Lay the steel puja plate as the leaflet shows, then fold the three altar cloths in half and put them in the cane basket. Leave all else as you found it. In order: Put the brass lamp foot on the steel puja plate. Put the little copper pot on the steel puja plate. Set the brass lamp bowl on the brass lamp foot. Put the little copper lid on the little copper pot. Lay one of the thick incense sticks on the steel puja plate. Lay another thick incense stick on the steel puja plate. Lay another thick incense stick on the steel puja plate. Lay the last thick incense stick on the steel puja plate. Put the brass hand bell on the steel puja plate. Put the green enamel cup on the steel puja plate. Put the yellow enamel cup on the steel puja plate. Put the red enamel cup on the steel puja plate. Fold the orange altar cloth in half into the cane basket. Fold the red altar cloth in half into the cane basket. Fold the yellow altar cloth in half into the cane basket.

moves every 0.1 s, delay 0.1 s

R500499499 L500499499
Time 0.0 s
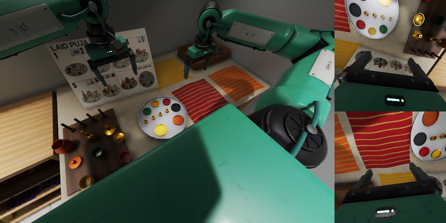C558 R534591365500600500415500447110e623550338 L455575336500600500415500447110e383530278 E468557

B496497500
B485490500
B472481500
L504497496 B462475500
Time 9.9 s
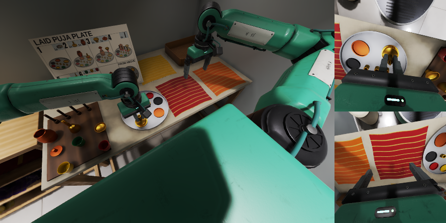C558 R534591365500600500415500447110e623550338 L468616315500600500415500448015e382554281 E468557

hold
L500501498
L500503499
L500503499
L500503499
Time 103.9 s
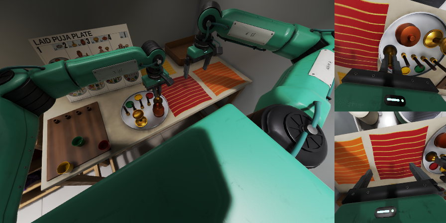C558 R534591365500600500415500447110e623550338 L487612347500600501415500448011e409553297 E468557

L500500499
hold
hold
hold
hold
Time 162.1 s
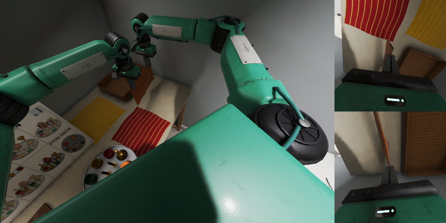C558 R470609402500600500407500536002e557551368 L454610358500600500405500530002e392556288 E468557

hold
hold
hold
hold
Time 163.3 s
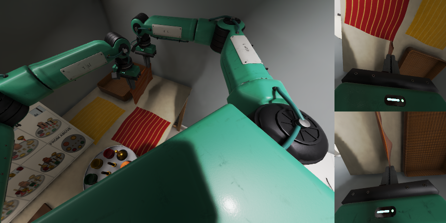C558 R470609402500600500407500536002e557551368 L453610358500600500405500530002e392556288 E468557

hold
hold
hold
hold
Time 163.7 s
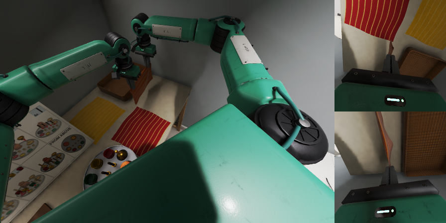C558 R470609402500600500407500536002e557551368 L453610358500600500405500530002e392556288 E468557

hold
hold
hold
hold
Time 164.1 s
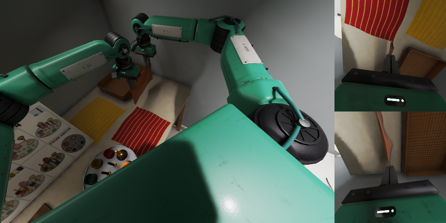C558 R470609402500600500407500536002e557551368 L454610358500600500405500530002e392556288 E468557

hold
R498495500 L498495501
R496491503501500501500 L495491503501500501500
R493486506501501503500 L491487506501500503500
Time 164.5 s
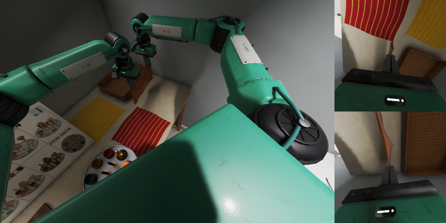C558 R469607403499600501407499536002e557551368 L453608359499600500404499530002e392554288 E468557

R491483508502502503500 L489484508502500503500
R489482510502502503500 L486483511502500503500
R487484512502501504500 L483484513502499504500
R484490513502501505500 L482489515502499505500
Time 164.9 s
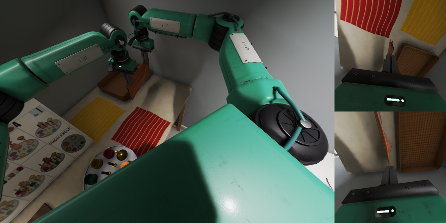C558 R464601408494600503408493538002e554549368 L447602364494600503405494529002e393550289 E468557

R483495514503501505500 L481495515503499505500
R482498515503501505500 L479498516503498505500
R480498515503501506500 L477499516503498506500
R479499516503501506500 L477499517504498506500
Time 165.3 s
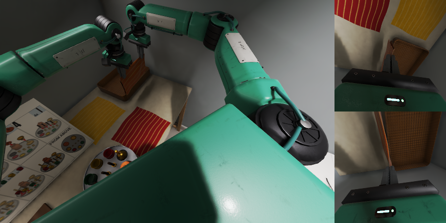C558 R456599415486599506409485539002e547549368 L438601371486599506405485527002e395547289 E468557

R478499516503502506500 L476499517504497506500
R477499515503502506500 L476498516504497506500
R476498514504501506500 L475498514504498506500
R476499512504501506500 L475499512504498506500
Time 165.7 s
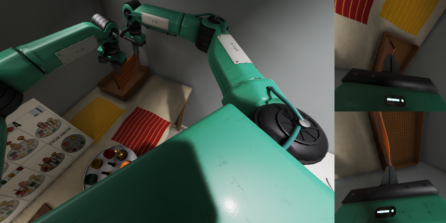C558 R446599422478597511412475540002e539551368 L427600379477597511406475522002e397546290 E468557

R476501511503501506500 L474500511504497505500
R475503510503501506500 L474503511504497505500
R475505510503501506500 L474505511503497505500
R476506510503500506500 L474507511504497505500
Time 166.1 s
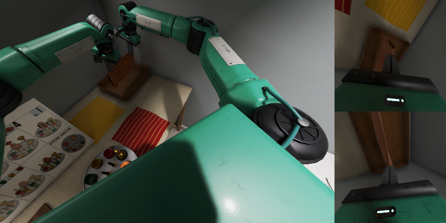C558 R437601427471595514415467541002e530553366 L417602384470595514407468517002e397546290 E468557

R477508509503500506500 L475509510504497505500
R478510508503501506500 L477510509504497505500
R479511508502501505500 L479511508504497505500
R482514507502500504500 L481514507503497504500
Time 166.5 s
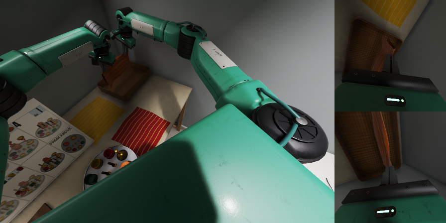C558 R426606432462591518418458540002e520557363 L406607389462591518409460510002e398549291 E468557

R483517506502500503500 L483517506503498503500
R487517505502500503500 L487517505502499502500
R491515502502500502500 L490515503502499502500
R495510501 L494511502
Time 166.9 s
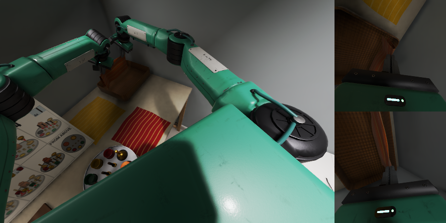C558 R420614435458589519420454539002e512562360 L400615392458589519410456507002e399553291 E468557

R497505499501500501500 L497506500501499501500
R499502498 L498502499
hold
hold
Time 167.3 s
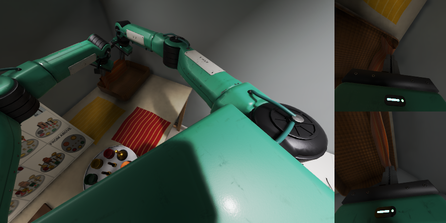C558 R418616436458588520420453538002e509563359 L398617392457588520411456506002e399554292 E468557

hold
hold
hold
R502498496 L501499498
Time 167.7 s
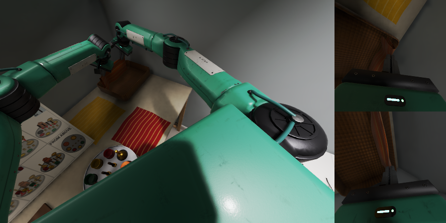C558 R418616436458588520420453538002e509563359 L399617392457588520411456506002e399554292 E468557

hold
hold
R501498497
hold
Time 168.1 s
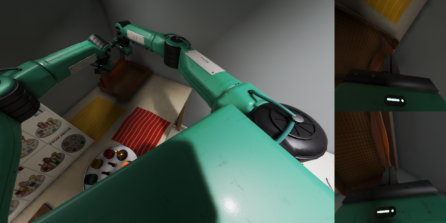C558 R419616435458588520420453538002e510563359 L399617392457588520411456506002e399554292 E468557

hold
hold
hold
hold
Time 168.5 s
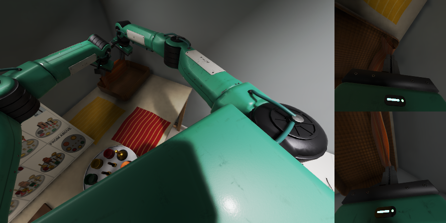C558 R419615435458588520420453538002e510563359 L399617392457588520411456506002e399554292 E468557

hold
hold
R503500497 L502500497
R505503496499500499500 L504503496500500499500
R507506494499500498500 L506506495499500498500
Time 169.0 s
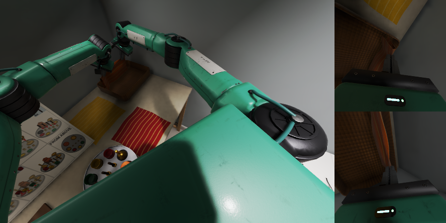C558 R420617435458589519420454539002e511563360 L400618392458589520410456506002e399555292 E468557

R509508493499500497500 L508508494498501497500
R511510493499500497500 L511510494498501497500
R513511492498500497500 L512512493498501497500
R513511492498500496500 L513512493498501496500
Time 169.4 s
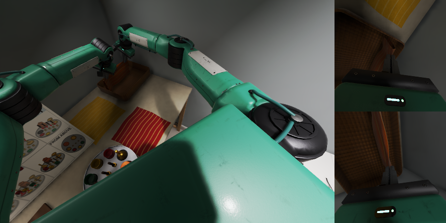C558 R425622432463591517418459540002e516565361 L405623389463591517408461509002e399557292 E468557

R514511492498500495500 L512512493498501495500
R513511491498500495500 L512512492497500495500
R514511492498500495500 L513511492497500495500
R514511492497500495500 L514511493498501495500
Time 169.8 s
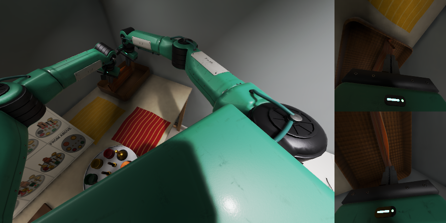C558 R430627430470594514415467541002e519566362 L410628387470594514406468511002e399560291 E468557

R514511492497500495500 L513512492498501495500
R512512492498500494500 L512512492498501495500
R512512492498500495500 L512512493497501495500
R512512492498500495500 L511513493497501495500
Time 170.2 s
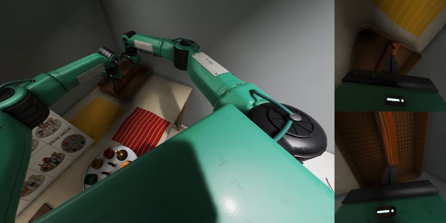C558 R435633427476597511413474542002e521568363 L415634385476596511404475513002e399564291 E468557

R512513493498500495500 L512513493498500495500
R511513493498500495500 L511513493498500495500
R511513493498500495500 L510513494498501495500
R511513493498500496500 L510514494498501496500
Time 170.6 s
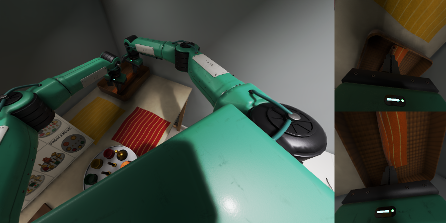C558 R440639425484598508412482543002e522570363 L420640382483598508403482515002e400568291 E468557

R511513494498500496500 L510513494498500496500
R510511495 L509511494499500497500
R507509495499500498500 L506509495499500498500
R505506495499500498500 L504507496499500498500
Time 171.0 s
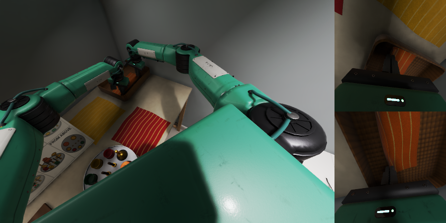C558 R444645423488599506411487543002e523572363 L424646380488599505402487515002e401571291 E468557

R502503496 L502504497
R501501498500500499500 L501501498
hold
R500499498
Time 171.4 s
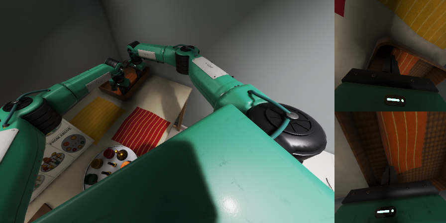C558 R444646423489599505411488543002e522573363 L424647380489599505402488515002e401572291 E468557

hold
hold
hold
R500498499
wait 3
R500499499500500500515 L500499499500500500515
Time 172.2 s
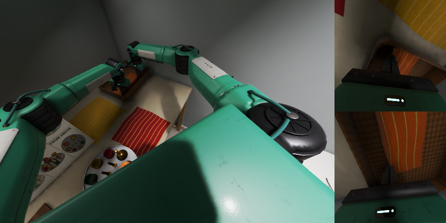C558 R444646423489599505411488543002e522573362 L424647380489599505402488515002e401572291 E468557

hold
L500499498
hold
hold
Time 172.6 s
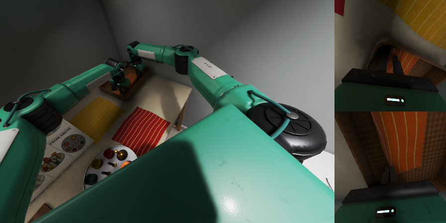C558 R444646423489599505411488543008e522573362 L424647380489599505402488515017e401572291 E468557

hold
hold
R500498498
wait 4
R504496497500500499500 L503497497500500498500
R507494495499500497500 L506494496499500497500
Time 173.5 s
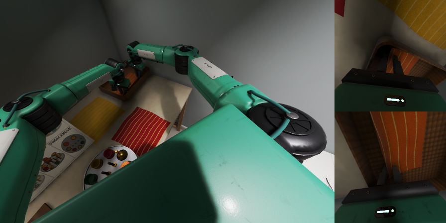C558 R444646423489599505411488543017e522573362 L424647380489599505402488515017e401572291 E468557

R508489495498500496500 L506489495498500496500
R506484495498500496500 L506484496498500496500
R504478496 L504479496
R502475497500500499500 L503476497500500499500
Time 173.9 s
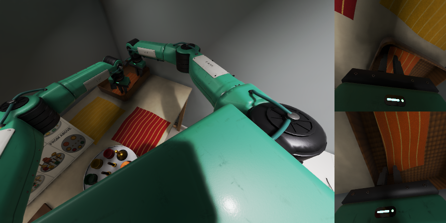C558 R447639422495600503410494544017e524569363 L427640379495600502401494515017e400570291 E468557

R501475497 L501475497
R500475498 L500475498
R500475497 L499475498
R500475497 L499476497
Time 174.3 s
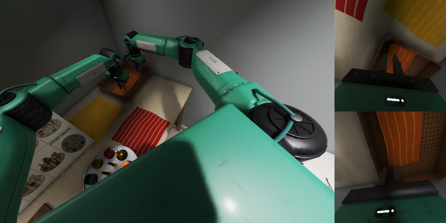C558 R447629422495600503410494544017e526564365 L428630379495600502401495515017e397564290 E468557

R500477497 L499478497
R499482498 L500482497
R500487498 L500487498
R500491498 L500492498
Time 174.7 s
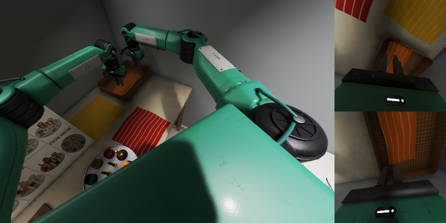C558 R447622421495600503410494543017e527560365 L427623378495600503401495515017e396560290 E468557

hold
hold
L499499499
hold
